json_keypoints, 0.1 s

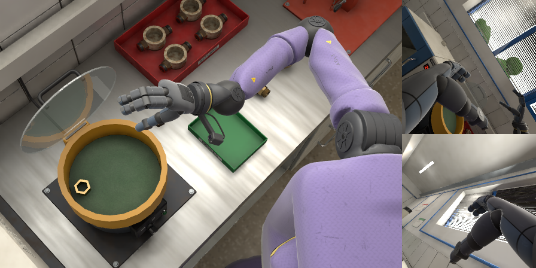R 462 -286 594, 93 30 -19, 19 4 98, 83, tips 17 -11 104, 26 92 107, 7 92 107. L 413 51 495, -3 -98 17, -100 4 8, 83, tips 17 11 104, 26 -92 107, 7 -92 107. Camera 394 113 1408, -6 -41 -91, -100 1 6
{"right": {"points": [349.5, -322.3, 617.2, 451.9, -288.1, 543.8, 471.1, -283.5, 644.5], "thumb": [16.7, -10.8, 104.2], "index": [26.3, 91.8, 106.6], "middle": [7.2, 91.8, 106.6]}, "left": {"points": [416.4, 169.1, 474.5, 361.9, 53.1, 499.3, 464.1, 48.8, 491.3], "thumb": [16.7, 10.8, 104.2], "index": [26.3, -91.7, 106.6], "middle": [7.2, -91.7, 106.6]}}

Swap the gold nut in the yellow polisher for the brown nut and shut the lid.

{"right": {"points": [365.7, -340.6, 586.2, 461.5, -287.3, 515.4, 492.8, -320.0, 607.4]}, "left": {"points": [416.4, 169.3, 474.5, 361.9, 53.4, 499.3, 464.1, 49.0, 491.4]}}
